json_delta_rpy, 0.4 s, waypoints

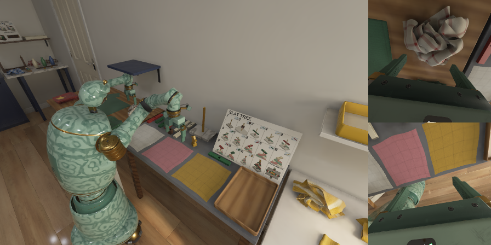R 409 -398 255, 0 0 -100, 0 -100 0, 110. L 578 375 126, 0 0 -100, 0 -100 0, 110. Base. Camera -48 -935 789, 59 60 -55, 71 -70 -1

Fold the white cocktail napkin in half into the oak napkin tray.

{"right": {"position": {"x": -0.4, "y": 0.1, "z": 0.2}}, "left": {"position": {"x": -0.4, "y": 0.0, "z": 0.2}, "rotation": {"roll": 0.0, "pitch": -0.1, "yaw": 0.0}}, "base": {"forward": -3.3, "left": 8.5, "turn_left": -2.9}}
